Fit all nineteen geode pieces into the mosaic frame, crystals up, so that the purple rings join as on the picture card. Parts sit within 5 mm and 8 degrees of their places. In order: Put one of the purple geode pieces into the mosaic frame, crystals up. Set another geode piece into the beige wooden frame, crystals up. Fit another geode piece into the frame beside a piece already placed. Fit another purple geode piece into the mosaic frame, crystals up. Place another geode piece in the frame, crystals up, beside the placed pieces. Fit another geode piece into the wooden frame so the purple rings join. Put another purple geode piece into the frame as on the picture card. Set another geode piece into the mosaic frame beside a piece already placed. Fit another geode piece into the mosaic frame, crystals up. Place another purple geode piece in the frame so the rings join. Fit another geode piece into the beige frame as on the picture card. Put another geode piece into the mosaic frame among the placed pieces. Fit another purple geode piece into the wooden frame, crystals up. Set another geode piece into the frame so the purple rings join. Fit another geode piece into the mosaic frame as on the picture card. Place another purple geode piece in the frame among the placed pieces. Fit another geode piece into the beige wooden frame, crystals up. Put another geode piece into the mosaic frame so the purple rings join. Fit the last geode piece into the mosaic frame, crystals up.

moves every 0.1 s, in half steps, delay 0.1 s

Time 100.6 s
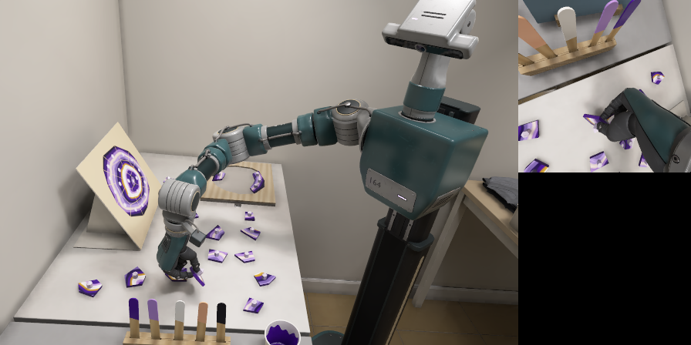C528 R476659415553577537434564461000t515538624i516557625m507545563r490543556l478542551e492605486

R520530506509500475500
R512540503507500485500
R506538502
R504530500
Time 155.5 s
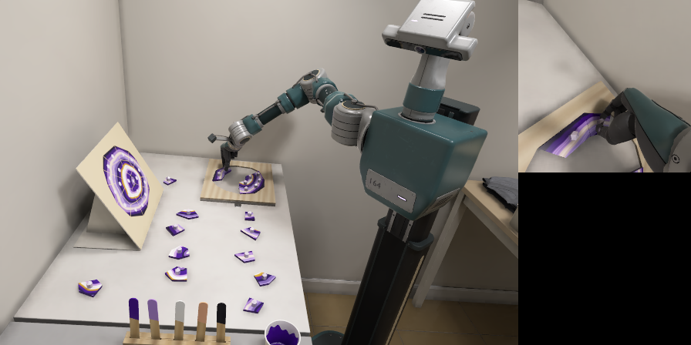C528 R484671579500600500466500594004t516533624i516559625m506545563r490543556l478542551e559572558

R499490497t500497500i499503500
R502480497
R502468497i500503500m500498503r500499502l501498502
R501454491500498500500i500502500m500499504r500498506l500499503
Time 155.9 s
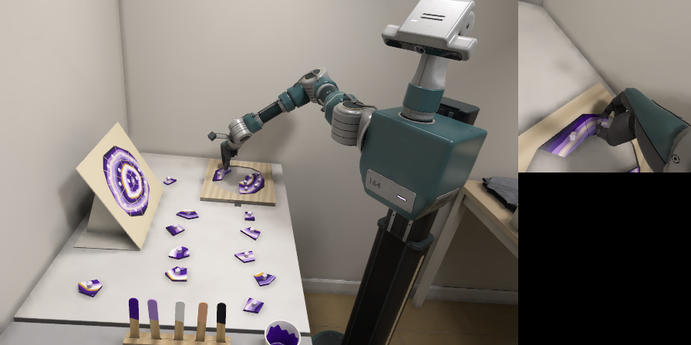C528 R484667579500600500466500594008t515531624i515562625m506545563r490543557l478541552e561571558

R503450481500492500500m500499508r500499505l501498506
R508464458499480497500m500501505r500499503
R513482432498468496500m500500503r500500502l500500503
R517492404495458497500m500500502r500500502l500500502e524488499
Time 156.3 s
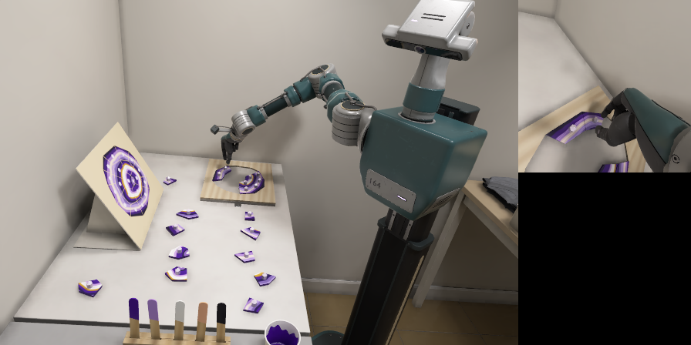C528 R485660571501600499453501589009t515531624i515564626m506544570r490541562l479539557e566566558

R520498384492448495500m500500502r500500502l500500502e529488500
R524500375492444495500m500500502r500500502
R525500373491442496500t500499500m500500502r500500502
R524500370489442498500m500500502
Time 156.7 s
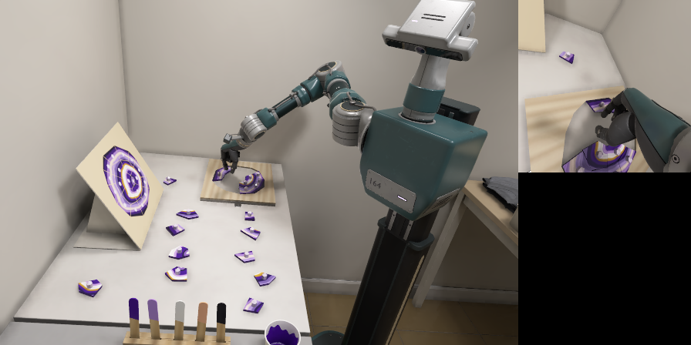C528 R490659546505600495423507564009t515530624i515564626m507544572r490541564l478539559e571563558

R524500370488442497500
R523502372488442497500r500499501e488490500
R523502372488442497500e481498500
R523500372487444499500e469496499
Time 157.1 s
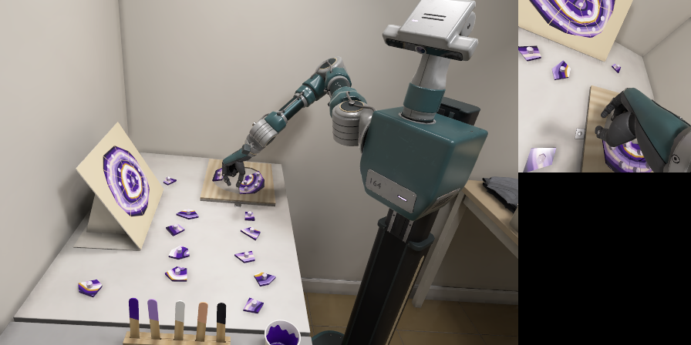C528 R495659519510599490404512526009t515530624i515564626m507544574r490540566l478539559e570561557

R524500370486444500500e456494498
R524500370486444500500e449500498
R526502371486444500500e441510495
R525502373483444501500
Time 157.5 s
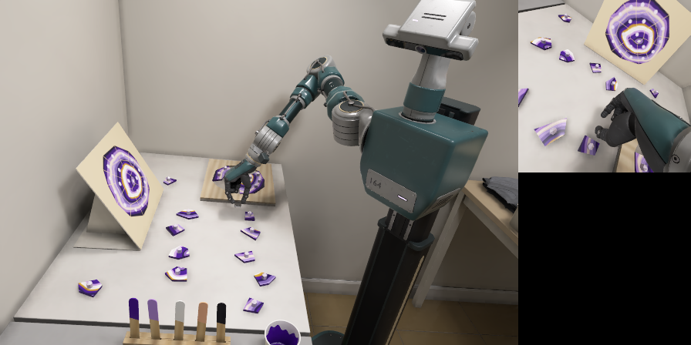C528 R500659496514598486401513490009t515530624i515564626m507544574r490540566l478539559e563561557

R523500372482444503500
R524500370482444503500
R525502373483446504500
R523508386483452504500
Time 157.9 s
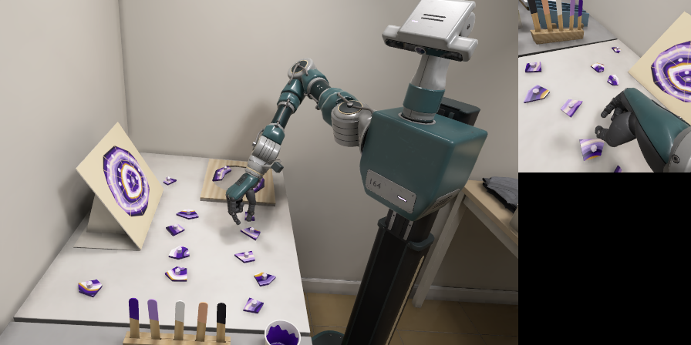C528 R506659466519596481416506446009t515530624i515564626m507544574r490540566l478539559e542567553

R517514407486460503500
R514522438489472502500
R508530465494484501500
R505528484
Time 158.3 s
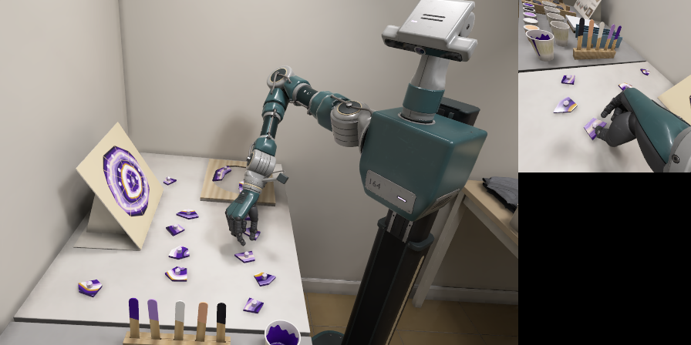C528 R509663452522595479430500428009t515530624i515564626m507544574r490540566l478539559e528573547

R503522495
hold
hold
hold
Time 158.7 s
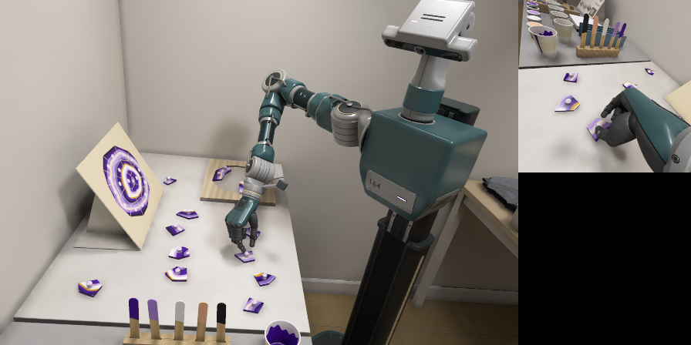C528 R509666452523595478430500428009t515530624i515564626m507544574r490540566l478539559e526574546

hold
hold
R503502499
hold
R503500499
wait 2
R503512499499500502500
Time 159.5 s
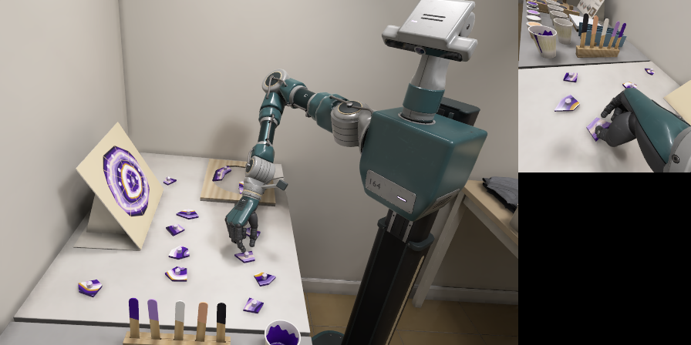C528 R509666452523595478430500428009t515530624i515564626m507544574r490540566l478539559e526574546

R500522500t500502500i500497500
R500528500t499504500i500495500
R501528498i500495500
R501522498t500504500i501494500
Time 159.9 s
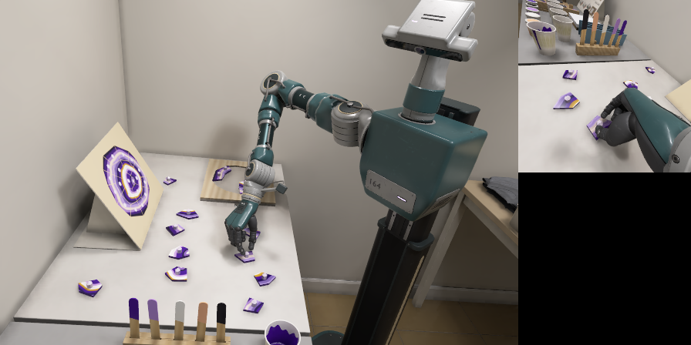C528 R508671452522595478430500428005t515532624i515561626m507544574r490540566l478539559e523576544

R501512498t501504500i501494500
R503504499t501502499i501497499
R503504499t501507498i501493497m500500499r500500498l500500499
Rt501511496i502489495m500500497r500500497l501500497
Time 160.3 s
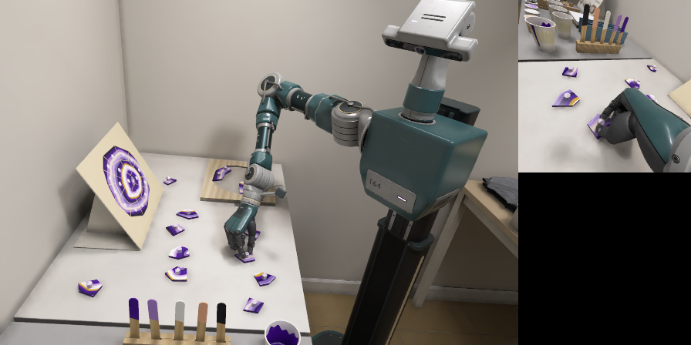C528 R508672452522595478430499428003t515533625i516558626m507544574r490540566l478539559e522577544

hold
R500500500t500511497i502489496m500500497r500500497
R503482499m500500497r500500497l501500498
R503460499m500500497l500500498
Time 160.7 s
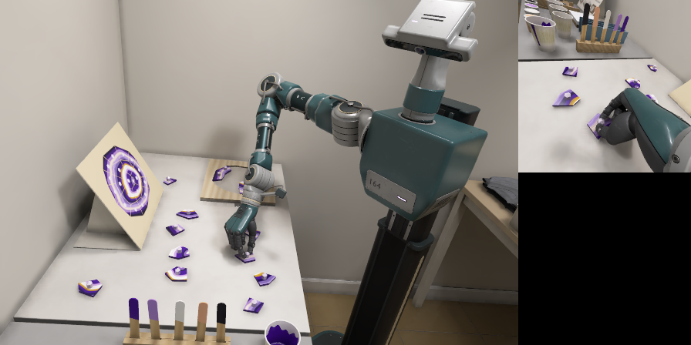C528 R508672452522595478430500428001t515534624i517557625m507544570r490540562l479539556e523577544

R502440504500498500500t501507498i501493498m500500497r500500497l500500498
R502436508500492500500t501504499i500496499m500500497l500500498
R502454516500486500500m500500497r500501498l500501498
R501478520500482500500i500495498l500501499
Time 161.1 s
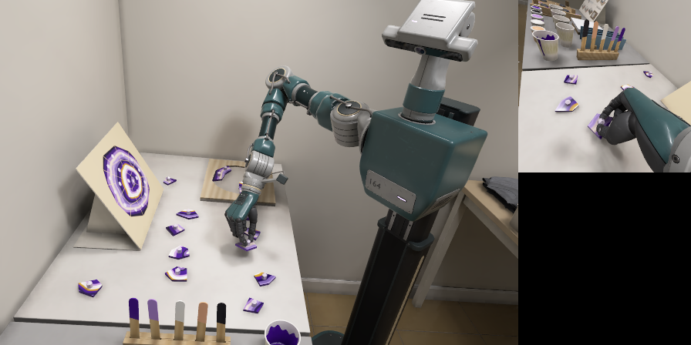C528 R508660454523595479434500425002t514534624i516558626m507544566r490540559l479540553e530570548

R498494522498480499500m499500500r500502500e504468500
R499496521498480499500
R498496522500480500500
R498498525500478500500
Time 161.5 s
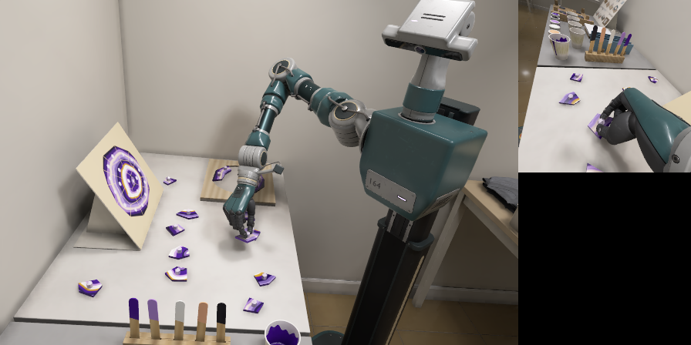C528 R507659459526595483445500417002t514534624i516558625m506544566r490542559l479541553e531564548

R498498525500476500500
R498498525500474500500
R498498525500474500500
R498498529500472500500
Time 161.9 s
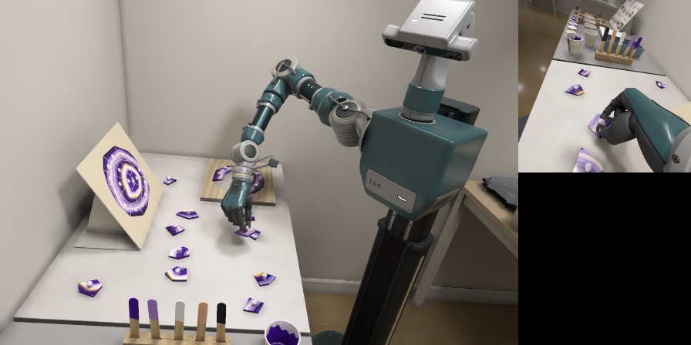C528 R506659466528595488460500408002t514534624i516558625m506544566r490542559l479541553e533565549

R494498551500458500500
R490498572500440500500
R487498582497432501500t502505499m501500500
R486498584499430502500t503507498i501493498r500500499
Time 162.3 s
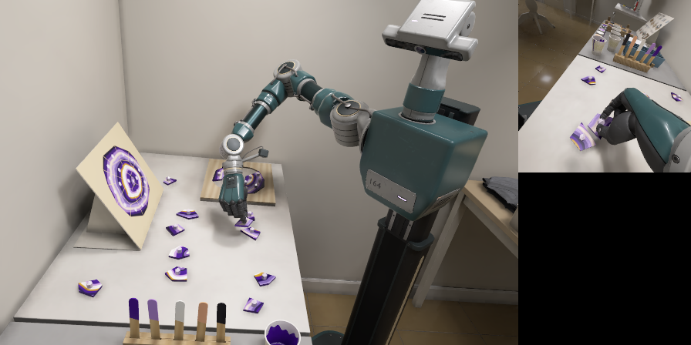C528 R504659480531595498497499400002t515534624i516558625m506544566r490542559l479541553e534567550

R488500585500430500500t503508498i501492498m500500499l500501499
R488500585502428501500t502509497i501491497m500501498r499501498
R490500586502428501500t501510497i501490497l500501499
R490500586502430501500t501511496i502489496m500501498r500501498l500500499
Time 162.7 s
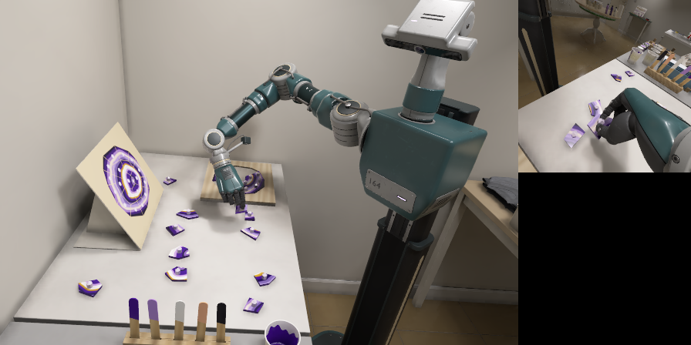C528 R501659496528595511540499408002t516534624i516557625m506545565r490542558l478541552e531569549

R490502586503430499500l500500499
R490502589503430499500t502511497
R490500589502428501500m500500499
R490500589503428502500
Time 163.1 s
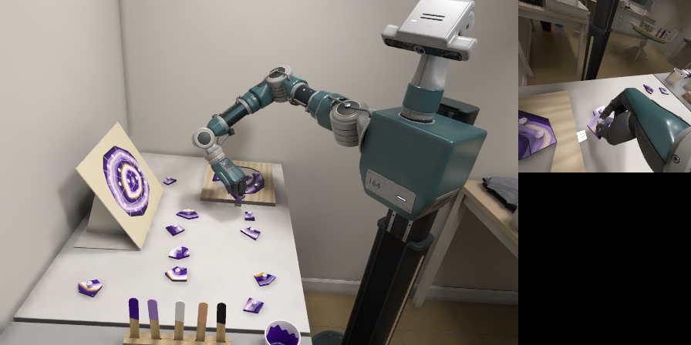C528 R498659517517596524583499444002t515534624i516557625m506545563r490543556l478542551e527571546

R491500587503430502500
R490502586503432502500
R491508577502438501500
R494516565502448501500
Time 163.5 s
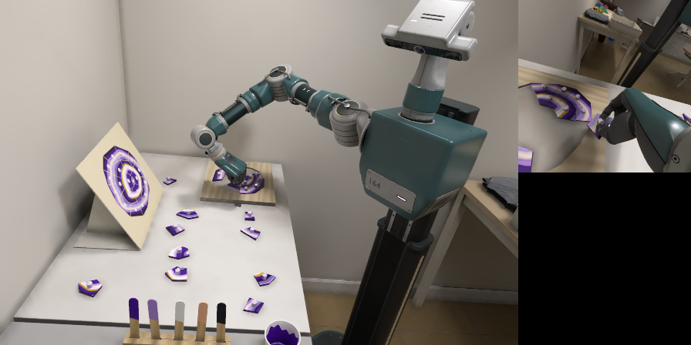C528 R495659533505596529599500483002t515534624i516557625m506545563r490543556l478542551e527570547

R495526544503464502500
R498532525503478502500
R499530509502490501500t501510497i501491497
R501524503t501506498i500494498
